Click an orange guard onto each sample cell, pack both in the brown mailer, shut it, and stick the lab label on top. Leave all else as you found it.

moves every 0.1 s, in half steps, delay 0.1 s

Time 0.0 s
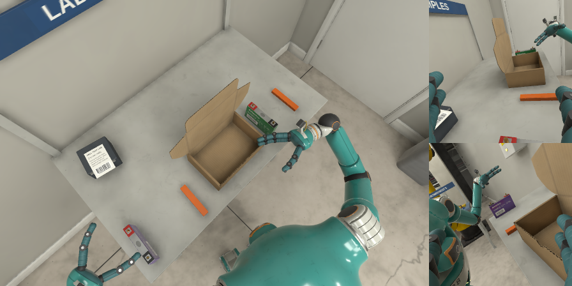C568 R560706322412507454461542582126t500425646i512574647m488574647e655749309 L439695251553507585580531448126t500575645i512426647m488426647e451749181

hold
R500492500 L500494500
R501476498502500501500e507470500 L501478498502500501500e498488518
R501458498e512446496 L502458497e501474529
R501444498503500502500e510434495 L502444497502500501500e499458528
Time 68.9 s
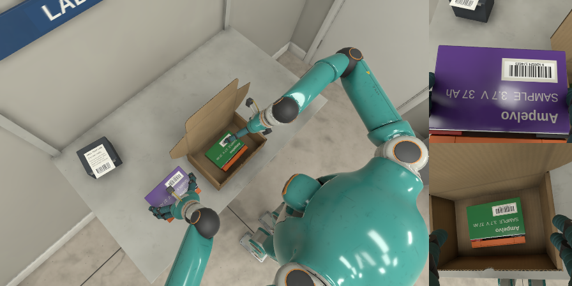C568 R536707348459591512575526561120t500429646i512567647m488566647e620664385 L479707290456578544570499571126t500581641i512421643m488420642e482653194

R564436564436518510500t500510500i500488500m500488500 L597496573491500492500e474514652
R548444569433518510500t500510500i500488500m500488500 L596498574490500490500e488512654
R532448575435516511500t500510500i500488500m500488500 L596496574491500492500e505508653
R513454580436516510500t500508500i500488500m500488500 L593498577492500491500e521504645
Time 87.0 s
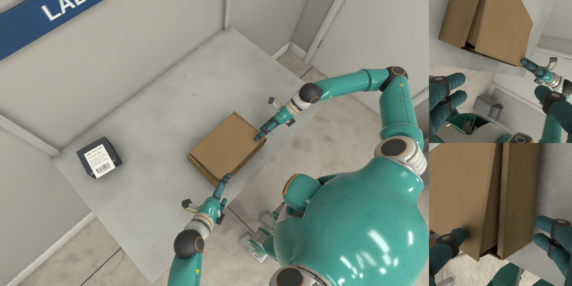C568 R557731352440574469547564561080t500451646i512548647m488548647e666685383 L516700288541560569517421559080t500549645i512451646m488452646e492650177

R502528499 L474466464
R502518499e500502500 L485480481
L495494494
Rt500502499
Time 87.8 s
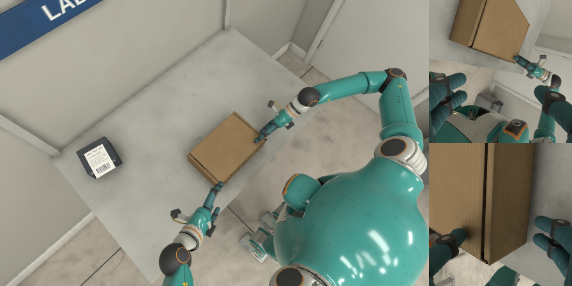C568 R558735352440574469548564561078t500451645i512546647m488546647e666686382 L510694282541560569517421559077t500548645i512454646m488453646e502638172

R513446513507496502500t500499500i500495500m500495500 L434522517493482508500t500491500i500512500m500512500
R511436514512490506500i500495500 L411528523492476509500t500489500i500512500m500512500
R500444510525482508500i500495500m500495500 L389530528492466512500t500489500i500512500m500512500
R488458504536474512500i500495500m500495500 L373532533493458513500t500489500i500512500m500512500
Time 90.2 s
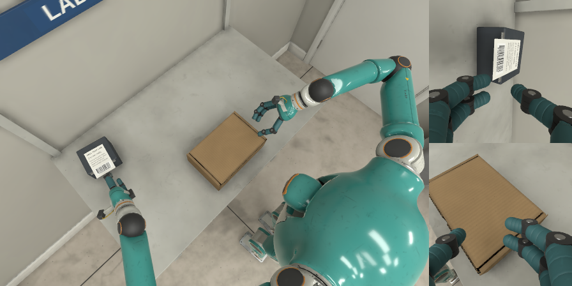C568 R550708355430571492488500599044t500450645i512513647m488509647e661674385 L422720302451553569469415543023t500521645i512481646m488480646e480679194

Ri500495500
Ri500495500
Rt500502500i500497500m500501500
Rt500509500i500496498m500496498
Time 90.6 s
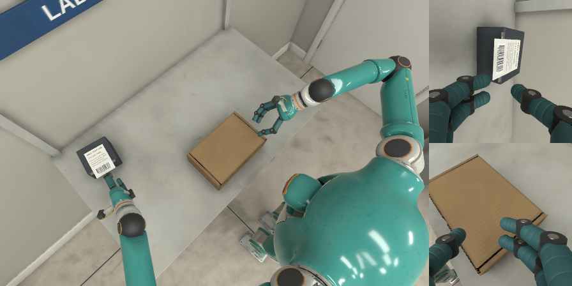C568 R550708355430571492488500599039t500450645i512507647m488505646e661674385 L422720302451553569469415543023t500521645i512481646m488480646e480679194

Rt500503500i500498500m500499500
Rt500505500i500498500
Rt500505500
hold
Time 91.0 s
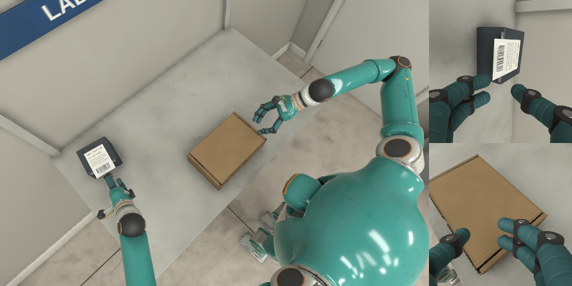C568 R550708355430571492488500599031t500456646i512505647m488504646e661674385 L422720302451553569469415543023t500521645i512481646m488480646e480679194

Rt500505500
Rt500505500
Rt500505500
Rt500505500
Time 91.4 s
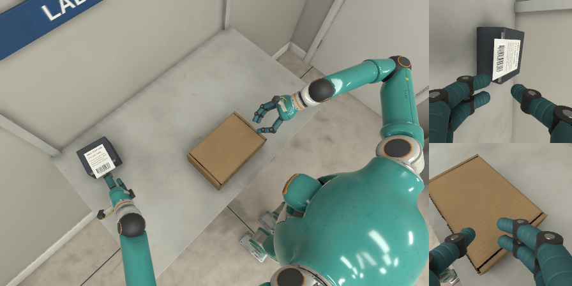C568 R550708355430571492488500599025t500462646i512504646m488504646e661674385 L422720302451553569469415543023t500521645i512481646m488480646e480679194

Rt500505500
Rt500505500
Rt500505500
Rt500505500
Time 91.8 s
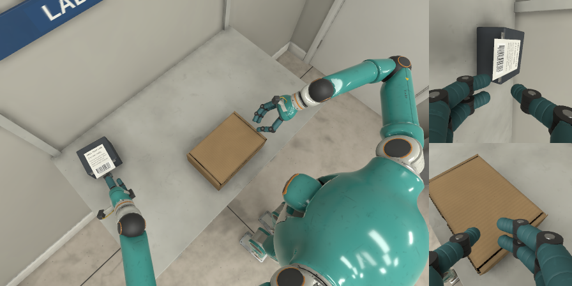C568 R550708355430571492488500599019t500468646i512504646m488504646e661674385 L422720302451553569469415543023t500521645i512481646m488480646e480679194

Rt500505500 L498502501
Rt500505500 L486514508
Rt500505500 L474528516500502500500
Rt500505500 L464538522500504500500
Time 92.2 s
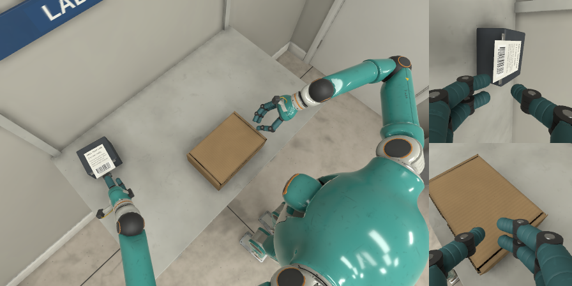C568 R550708355430571492488500599013t500474646i512504646m488504646e661674385 L420722303451553569469415543023t500521645i512481646m488480646e480680195

Rt500505500 L460540524501504502500
Rt500505500 L466534528
Rt500505500 L471526528500502500500
Rt500505500 L476518527
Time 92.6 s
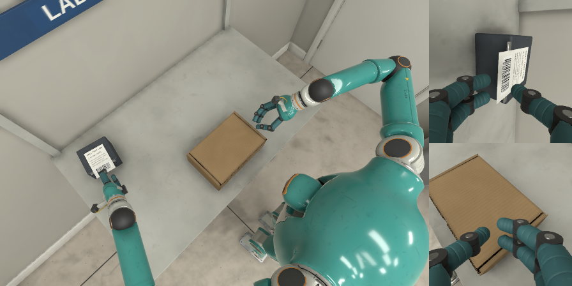C568 R550708355430571492488500599007t500480646i512504646m488504646e661674385 L413729309452553570470415543023t500521645i512481646m488480646e478685203

Rt500506500 L480512526
Rt500505500 L489508519
Rt500505500
Rt500505500
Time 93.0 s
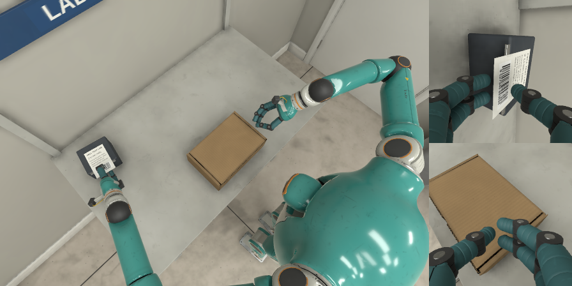C568 R550708355430571492488500599001t500486646i512504646m488504646e661674385 L409732313453553571470415544023t500521645i512481646m488480646e477688211

Rt500505500 Lt500497500i500503500m500503500
Rt500505500 Lt500495500i500504500m500505500
Rt500503499i500499500m500499500 Li500504500
Rt500512494i500490496m500491496 Lt500495500i500504500m500505500
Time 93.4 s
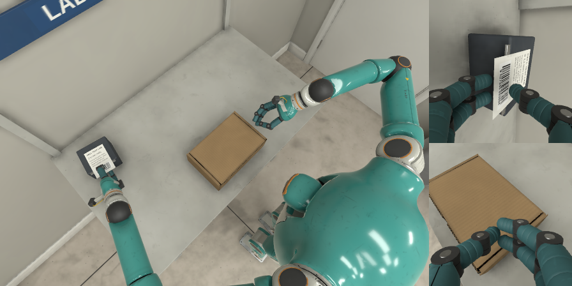C568 R550708355430571492488500599000t500492646i512504646m488504646e661674385 L409732313453553570470415544017t500518645i512483646m488483647e477688211

Rt500522487i500482491m500483491 Lt500495500i500504500m500505500
Rt500524485i500480489m500481489 Lt500495500i500504500m500505500
Rt500516491i500487493m500487493 Lt500495500i500504500m500505500
Rt500509495i500493496m500493496 Lt500495500i500504500m500505500
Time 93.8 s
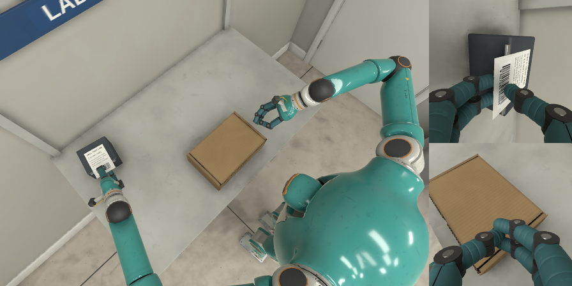C568 R550708355430571492488500599000t500497643i512500645m488500645e661674385 L409732313453553570470415544007t500512645i512487646m488489647e477688211

Rt500502498i500498498m500498499 Lt500495500i500504500m500505500
Rt500497501i500502501m500502501 Lt500495500i500505500m500505500
Rm500502501 Lt500501500i500505500m500501500
Ri500501500 Lt500501499i500505500
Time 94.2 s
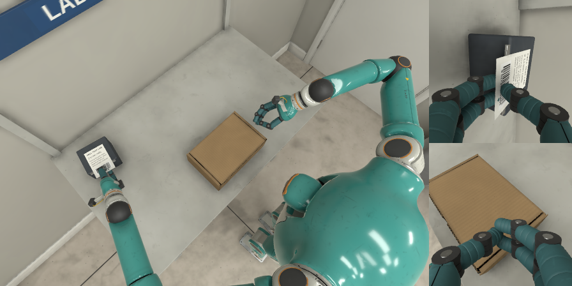C568 R550708355430571492488500599000t500494644i512502646m488502645e661674385 L409731313452553570470415544000t500508646i512491647m488492647e477688211

Lt500489495i500506497m500509496
Lt500477488i500513493m500517492
Lt500470482i500519489m500522488
Li500519489
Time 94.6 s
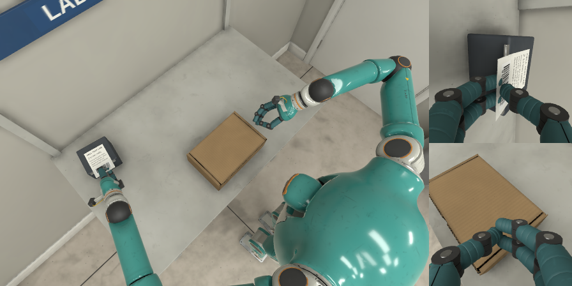C568 R550708355430571492488500599000t500494644i512503646m488503646e661674385 L409731313452552571471415543000t500507645i512494646m488494646e477688211

Lm500522488
Li500520489
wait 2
L500492497
Rm500499500 L500478497
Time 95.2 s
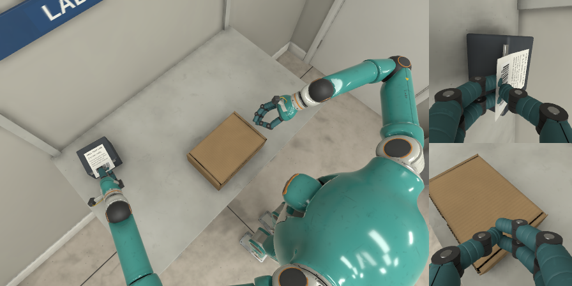C568 R550708355430571492488500599000t500494644i512503646m488503646e661674385 L409731313452552571471415543000t500506645i512494646m488494646e477688211

L503464495
L505454491
L508450488e498466481
Ri500499500 L511448488
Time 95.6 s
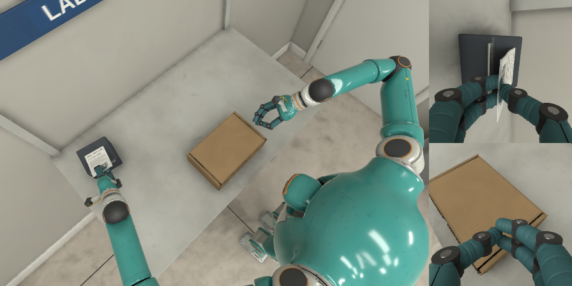C568 R550708355430571492488500599000t500494644i512503646m488502646e661674385 L410723312452553570470415543000t500506645i512494646m488494646e477684209

L530446489500508500500
L555446495500518500500
Rt500501500 L581456505500530500500
L599470515500538500500
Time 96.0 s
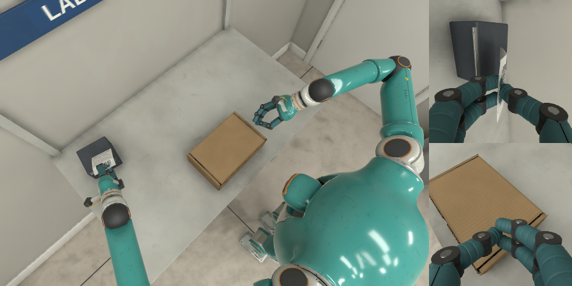C568 R550708355430571492488500599000t500494644i512502646m488502646e661674385 L419712311459553574475415546000t500506645i512494646m488494646e477677202

L609476520502542499500t500474484
L611476523502544499500
L611478523502544499500
L610480522502544499500
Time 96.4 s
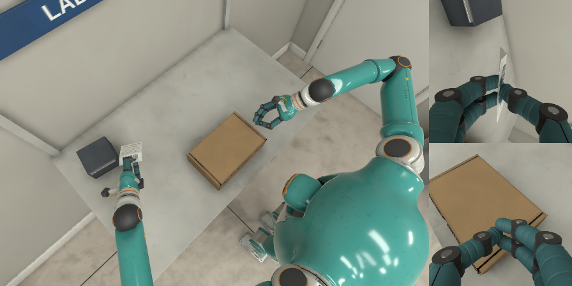C568 R550708355430571492488500599000t500494644i512502646m488502646e661674385 L443707315483552584489415551000t500506645i512494646m488494646e479673197

L608482523502544499500
L608488523502542499500
L607496524502542499500
L606500523503542500500
